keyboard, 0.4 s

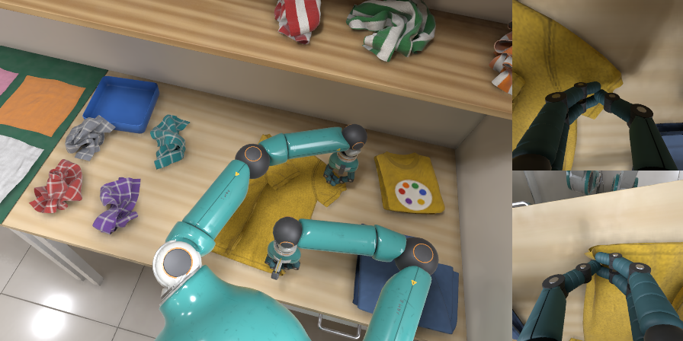R 134 1033 324, 5 100 -4, -95 6 31, 0, tips 0 -4 142, 12 5 144, -12 5 144. L 328 1018 611, 3 100 -2, 94 -3 -33, 0, tips 0 4 141, 12 -4 144, -12 -5 145. Base. Camera 1842, 5 84 53, 100 -6 0

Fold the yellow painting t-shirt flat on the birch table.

L> d6 f6 s2 i1 j2 z25 thumb 0 8 0 index 0 -8 0 middle 0 -9 0
